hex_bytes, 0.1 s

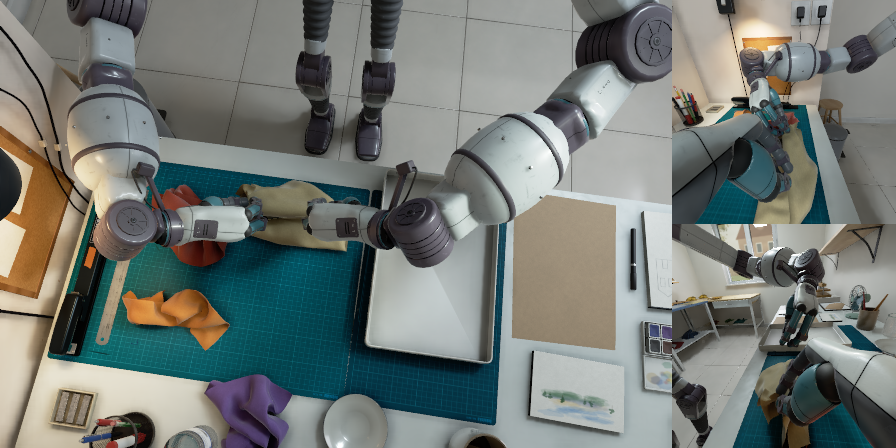R -171 938 325, 23 81 55, 95 -6 -31, 0, tips 22 51 151, 30 70 154, 6 69 153. L -9 913 312, -13 87 48, 98 4 20, 0, tips 19 -49 152, 31 -67 155, 6 -66 154. Base. Camera 1038, 1 96 29, 100 -1 0

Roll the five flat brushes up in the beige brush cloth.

7E08027ED8098237FAFF080080080080080080080080080082E82381D84F7947B1F208008008007FE7F37F98007F17FA800800800
